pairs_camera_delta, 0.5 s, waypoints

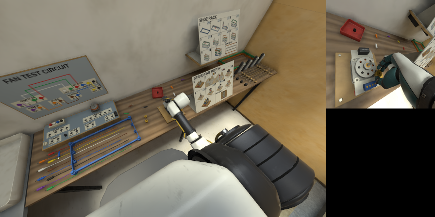R 110 -17 816, 0 58 82, 20 -80 56, 22, tips 14 29 124, 24 67 126, 6 65 125, -10 41 63, -22 39 58. Base. Head -29 55. Camera 1553, 0 -57 -82

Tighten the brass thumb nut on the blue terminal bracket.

position x=+0 y=+1 z=+2 rotation rx=-0.3 ry=+12.6 rz=+17.8 grip=-22 thumb thumb_x=+3 thumb_y=+21 thumb_z=-7 index index_x=-2 index_y=-14 index_z=-4 middle middle_x=+0 middle_y=-12 middle_z=-3 ring ring_x=+0 ring_y=+0 ring_z=+2 little little_x=+0 little_y=+0 little_z=+1 | base forward=+0 left=+0 turn_left=+0.0
